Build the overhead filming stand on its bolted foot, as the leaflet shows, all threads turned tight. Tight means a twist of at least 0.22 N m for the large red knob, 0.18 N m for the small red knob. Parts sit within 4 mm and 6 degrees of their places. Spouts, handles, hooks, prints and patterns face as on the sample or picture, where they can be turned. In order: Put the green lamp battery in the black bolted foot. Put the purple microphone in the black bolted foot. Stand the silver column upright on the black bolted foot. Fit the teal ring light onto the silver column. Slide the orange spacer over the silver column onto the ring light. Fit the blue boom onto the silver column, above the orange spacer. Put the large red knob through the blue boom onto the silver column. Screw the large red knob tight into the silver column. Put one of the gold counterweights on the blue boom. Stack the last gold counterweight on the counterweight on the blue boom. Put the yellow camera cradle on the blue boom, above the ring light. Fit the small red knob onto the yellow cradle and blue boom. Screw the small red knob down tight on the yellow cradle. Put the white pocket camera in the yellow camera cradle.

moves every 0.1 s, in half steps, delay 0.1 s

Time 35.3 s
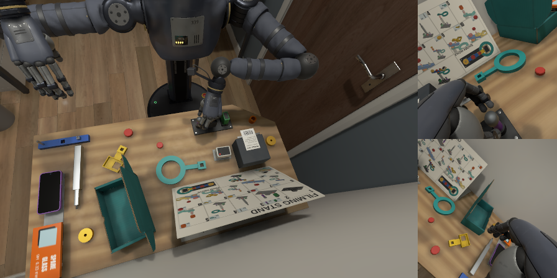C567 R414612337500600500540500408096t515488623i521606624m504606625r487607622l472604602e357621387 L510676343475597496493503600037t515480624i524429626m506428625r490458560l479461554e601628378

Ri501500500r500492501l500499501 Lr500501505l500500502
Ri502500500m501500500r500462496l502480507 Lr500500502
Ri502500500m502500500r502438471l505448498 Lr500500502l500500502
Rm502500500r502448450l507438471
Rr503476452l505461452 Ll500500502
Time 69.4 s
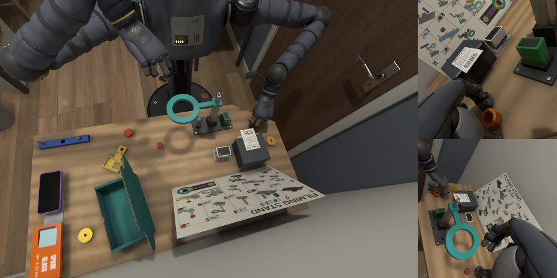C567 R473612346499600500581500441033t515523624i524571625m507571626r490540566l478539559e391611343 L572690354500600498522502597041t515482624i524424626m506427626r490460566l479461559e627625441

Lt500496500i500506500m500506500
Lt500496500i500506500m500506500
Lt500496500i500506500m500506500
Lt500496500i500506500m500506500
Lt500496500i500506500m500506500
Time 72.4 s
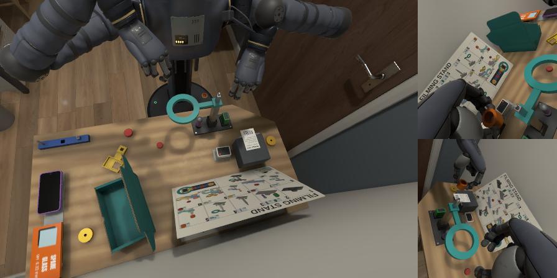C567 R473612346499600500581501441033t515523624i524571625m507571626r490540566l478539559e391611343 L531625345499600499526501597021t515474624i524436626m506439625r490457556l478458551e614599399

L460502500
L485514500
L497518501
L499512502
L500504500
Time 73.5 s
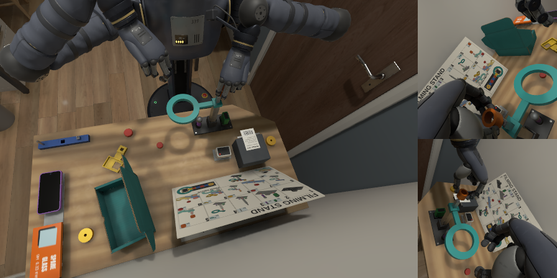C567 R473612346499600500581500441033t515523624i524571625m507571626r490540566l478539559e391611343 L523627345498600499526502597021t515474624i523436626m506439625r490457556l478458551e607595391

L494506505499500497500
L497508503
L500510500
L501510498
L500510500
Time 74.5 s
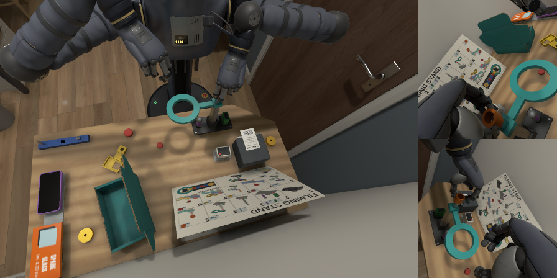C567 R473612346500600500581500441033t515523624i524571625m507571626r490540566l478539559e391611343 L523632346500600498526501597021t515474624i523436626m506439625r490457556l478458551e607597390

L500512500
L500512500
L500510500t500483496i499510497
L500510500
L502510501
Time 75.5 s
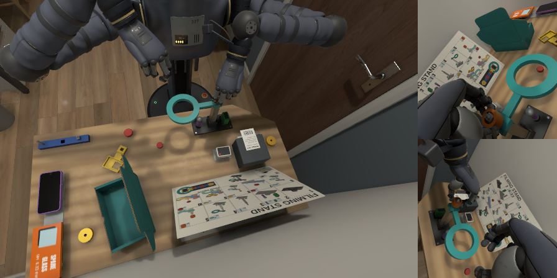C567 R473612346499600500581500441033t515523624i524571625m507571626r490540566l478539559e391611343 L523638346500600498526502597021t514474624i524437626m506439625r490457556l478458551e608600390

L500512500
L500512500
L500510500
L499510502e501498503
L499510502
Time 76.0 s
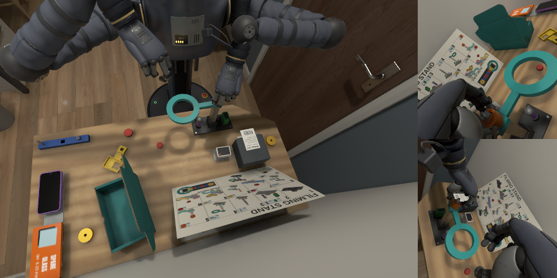C567 R473612346499600500581500441033t515523624i524571625m507571626r490540566l478539559e391611343 L523641346500600498526502597021t514474624i524437626m506439625r490457556l478458551e608602389

hold
L502506501
hold
hold
L500504500t502487497i498508498m500505499
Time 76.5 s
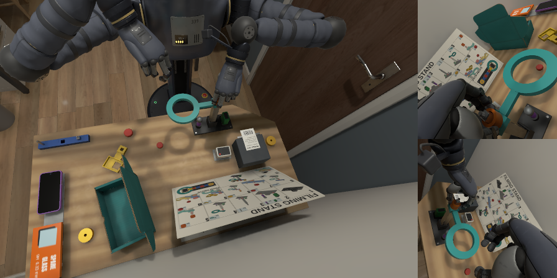C567 R473612346499600500581500441033t515523624i524571625m507571626r490540566l478539559e391611343 L523641346500600498526502597021t514474624i524437626m506439625r490457556l478458551e608601390

L500502500t501496499i499503499m500502499
Lt500501500i500499500m500499500
Lt500502500i500498500m500498500
Lt500503500i500497500m500497500
Lt500504500i500496500m500496500
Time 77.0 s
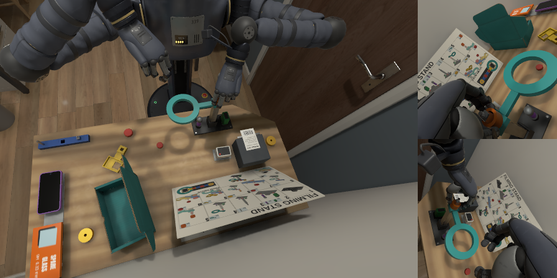C567 R473612346499600500581500441033t515523624i524571625m507571626r490540566l478539559e391611343 L523642346500600498526502597025t515476624i524435626m506437625r490457556l478458551e608601390

Lt500508500i500490500m500488500r500502504l500501504
Lt500504500r500501504l500501503
Lr500502507l501502505
Lr500500504l500500503
R492506498500498500500t500493500i500507500m500507500 L500496500r500499503l500500503
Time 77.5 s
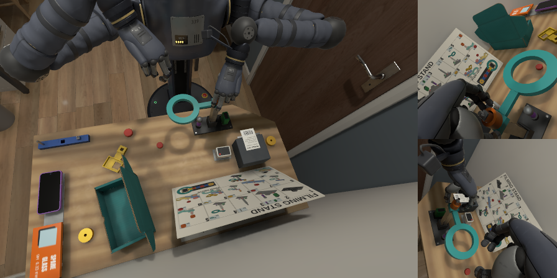C567 R473612346499600500581500441033t515523624i524571625m507571626r490540566l478539559e391611343 L523642346500600498526501597042t514482624i524425626m506425625r490459561l478460554e608601390

R471520491500490500500t500488500i500512500m500512500 L500486500r500500502
R452534485501482498500 L501476503r500500502l501500502
R441542480503472499500 L503468503
R439544475502464501500 L511464504r500501501
R445540474502462501500 L530468505500498500500r500501501l500501501
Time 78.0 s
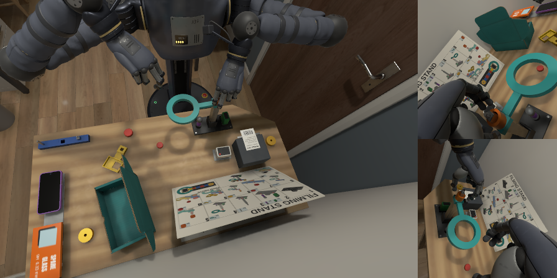C567 R465618343500600501588500452056t515512624i524582625m507582626r490540566l478539559e381620350 L523637346500600498526502597043t514482624i524424626m506424625r490459565l478460558e608599391

R450538478502462501500 L548470507500496500500
R453538481502462501500 L565466512503494499500
R455536484502462501500 L577460514503492499500
R454536486504460501500 L583454516500490500500
R456536488504460501500 L583450516500490500500e531504568
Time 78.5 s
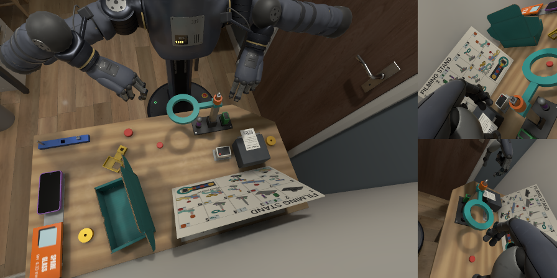C567 R451629338499600503599501486056t515511624i524583625m507582626r490540566l478539559e370628362 L537628349501600499522501598043t514482624i524424626m506424625r490460566l478461559e616599402

R459538489503462503500 L581452515502490501500e523502562
R461538492501462503500 L572456512502490501500e517502552
R460538494503462503500 L562464509501492498500e512500542
R460536494503462503500 L552470508501494498500e509504530
R460536494503462503500 L540478506e507506523
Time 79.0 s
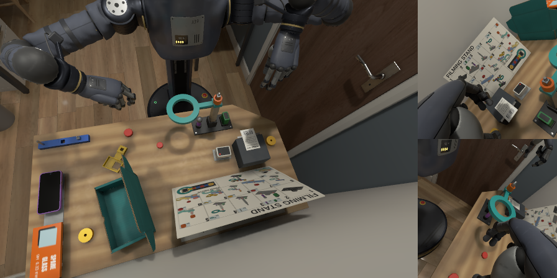C567 R439639335496600505597502523057t515511624i524583625m507582626r490540566l478539559e367632366 L558615352500600499513501599043t514482624i524424626m506424625r490460566l478461559e622600418

R460536494503462503500 L529486503
R460534494503460503500 L515492500
R460534494503460503500e504498495
R461532492503462505500e498486499
R461528492503464505500e499482497
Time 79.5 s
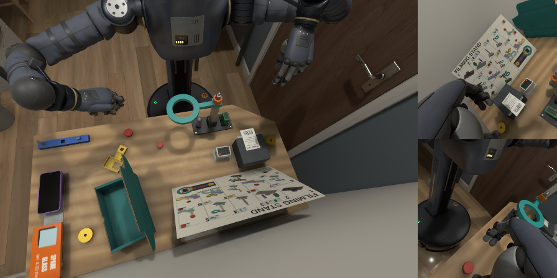C567 R428649333492599507582503557057t515511624i524583625m507582626r490540566l478539559e368634366 L565612353500600500511500599043t514482624i524424626m506424625r490460566l478461559e623601422

R463526492503466505500e496478501
R465524491501470503500e492466504
R467522492501472503500e492458504
R467520492503474503500e496458501 L499500502
R467520492503474503500e498458499 Le499498502
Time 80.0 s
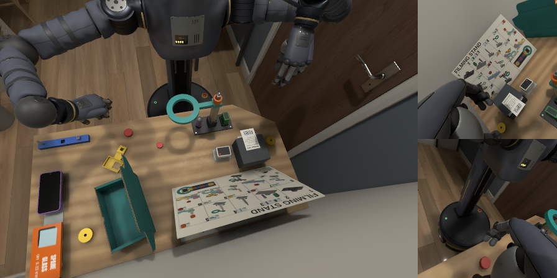C567 R418656331487599505561504579057t515511624i524583625m507582626r490540566l478539559e367626366 L564612353500600500511500599043t514482624i524424626m506424625r490460566l478461559e623601422

R467520492501472503500e500458500 Le499500502
R463522491501470504500e503456499 Le500502500
R457524489503468505500e505456497
R452526487505466506500e508458494
R446528485505464506500e511462491
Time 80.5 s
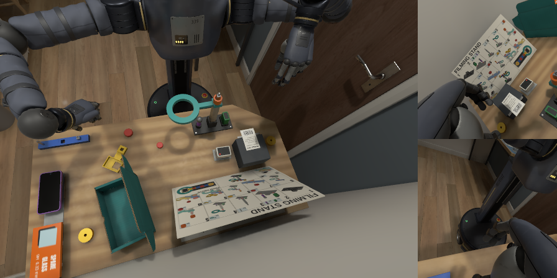C567 R407662328483598503537503593057t515511624i524583625m507582626r490540566l478539559e367615366 L564612353500600500511500599043t514482624i524424626m506424625r490460566l478461559e623601422

R443528482505462506500e511470491
R439528481505462506500e509482492
R437532480505462506500e506490494
R433536479503462505500e504498495
R432540477503464505500
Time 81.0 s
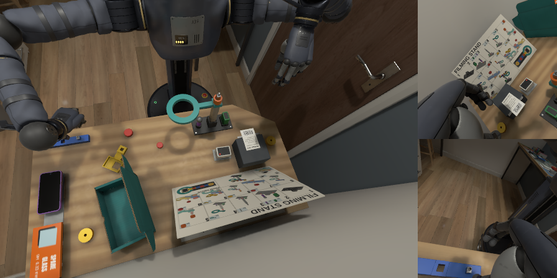C567 R391670323478597501503500600057t515511624i524583625m507582626r490540566l478539559e369608364 L564612353500600500511500599043t514482624i524424626m506424625r490460566l478461559e623601422

R438540478503468505500
R456538486503476505500
R475536492501486503500
R490532497
R498526499
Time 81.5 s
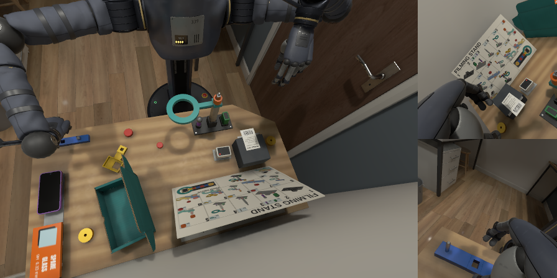C567 R377680318475597497478497598057t515511624i524583625m507582626r490540566l478539559e370610363 L564612353500600500511500599043t514482624i524424626m506424625r490460566l478461559e623601422

hold
hold
hold
hold
R500518500t500507500i500495500m500495500
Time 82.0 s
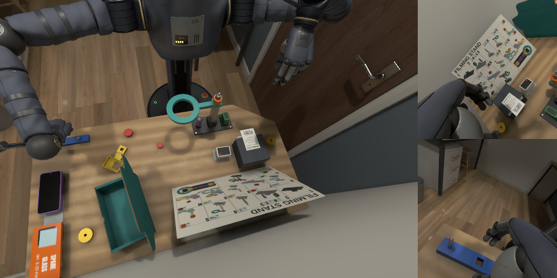C567 R377684318474597497478497597057t515511624i524583625m507582626r490540566l478539559e370611362 L564612353500600500511500599043t514482624i524424626m506424625r490460566l478461559e623601422

R501534498
R501536498i500495500m500495500
R501526498t500504500i500495500m500494500
R499514502t500503500i500495500m500494500
Rt500503500i500495500m500494500
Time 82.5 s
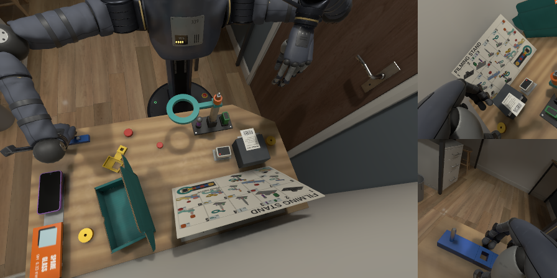C567 R377691318474597497478497597041t515519624i524575625m507575626r490540566l478539559e371613360 L564612353500600500511500599043t514482624i524424626m506424625r490460566l478461559e623601422

Rt500504500i500495500m500494500
Rt500504500i500495500m500494500
Rt500504500i500495500m500494500
Rt500504500i500495500m500494500
Rt500504500i500495500m500494499
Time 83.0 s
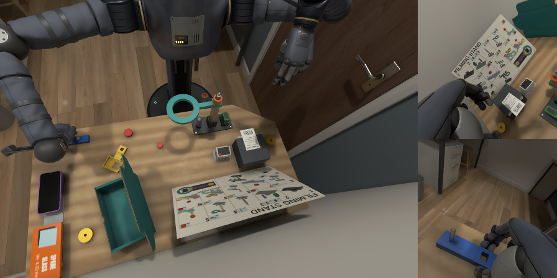C567 R377691318475597497478497597028t515524624i524567625m507566626r490540566l478539559e371614360 L564612353500600500511500599043t514482624i524424626m506424625r490460566l478461559e623601422

Rt500499500i500495500m499499499
Rt500501500i500499500m499498499
Rt501512498i499496499m499494498r500500499l501500499
Rt502522494i499492497m500490496r500500497l501500497
Rt502528491i498488496m500487495
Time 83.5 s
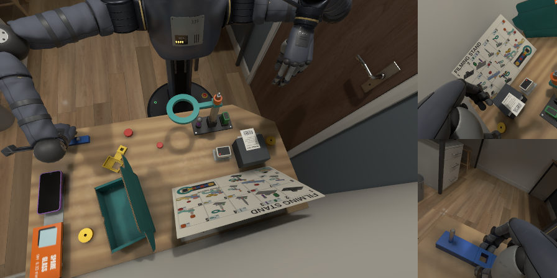C567 R377691318475597497478497597024t515524625i524564626m506564625r490540565l479539559e371614360 L564612353500600500511500599043t514482624i524424626m506424625r490460566l478461559e623601422

Rr500500497l501500497
Ri498487496m499486494r500500497
Rl500500498
Rr500500497l500500498
R502496501
R502482501m499486495r500501497l500501498
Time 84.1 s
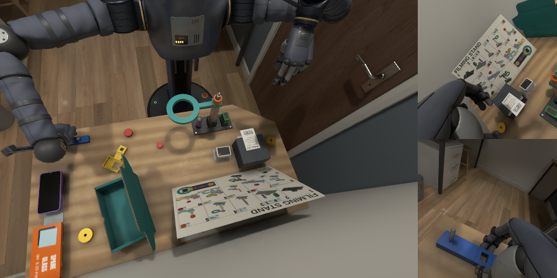C567 R377691318475597497478497597023t515526624i524564625m507564625r490540560l479540554e371614360 L564612353500600500511500599043t514482624i524424626m506424625r490460566l478461559e623601422

R504468501
R513468511500504500500
R528476524500510500500m499486494r500501499l500501499
R555486545500522500500
R580492561500534500500
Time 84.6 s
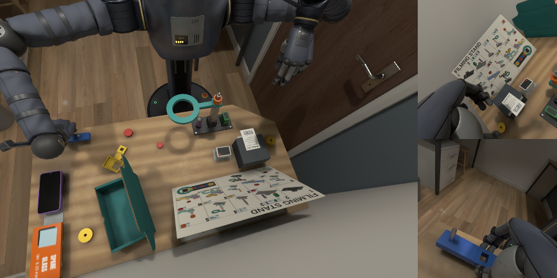C567 R380685321475597498481497598023t515526624i524564625m506563626r490541557l478541552e370612363 L564612353500600500511500599043t514482624i524424626m506424625r490460566l478461559e623601422

R590490568502540501500r499501499l500501499e496500505
R590484566502544501500e496494507
R585472558502546501500
R576460551500546500500
R567448542500546500500
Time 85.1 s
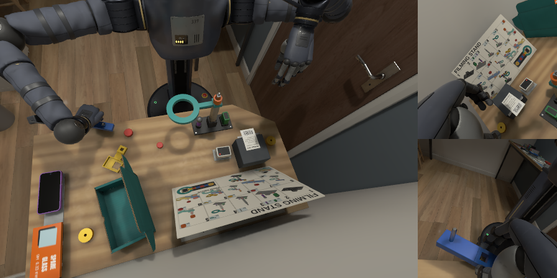C567 R403681338474596508518497598023t515526624i524564625m506563626r490542556l478542551e368612365 L564612353500600500511500599043t514482624i524424626m506424625r490460566l478461559e623601422

R558440535502546501500
R552434527502546501500
R548430521502546501500
R543430516502546501500
R540430513502544501500e489490522
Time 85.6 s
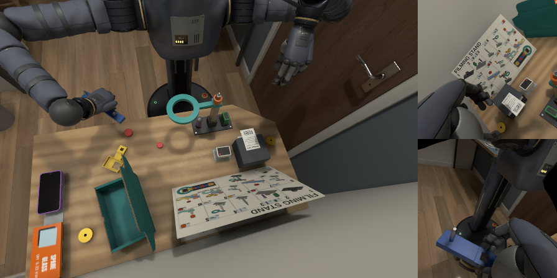C567 R419664347478596518557497582023t515526624i524564625m506563626r490542556l478542551e364612371 L564612353500600500511500599043t514482624i524424626m506424625r490460566l478461559e623601422

R539430510502544501500e492488518
R537430509502544501500
R537432508502544501500
R541436504502546501500
R543438503502546501500
